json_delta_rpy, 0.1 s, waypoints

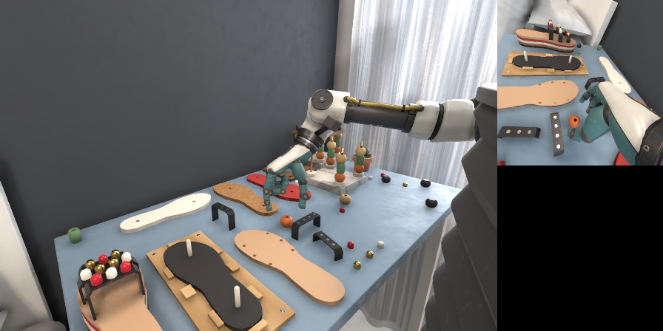R 403 -274 60, -16 26 -95, 85 52 0, 40, tips 15 9 125, 15 85 126, 7 44 74, -10 40 66, -21 39 59. Base. Camera 219 235 346, 45 -83 -33, -88 -46 -4

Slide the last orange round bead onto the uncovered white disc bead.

{"arm": {"position": {"x": 2.3, "y": -4.4, "z": -25.0}, "grip": 0.35, "thumb": {"thumb_x": 0.0, "thumb_y": 4.0, "thumb_z": 0.0}, "index": {"index_x": 0.0, "index_y": -4.5, "index_z": 0.0}, "middle": {"middle_x": 0.0, "middle_y": 0.0, "middle_z": -0.4}, "little": {"little_x": -0.7, "little_y": -0.4, "little_z": -0.7}}, "base": {"forward": -0.3, "left": 0.0, "turn_left": 0.0}}
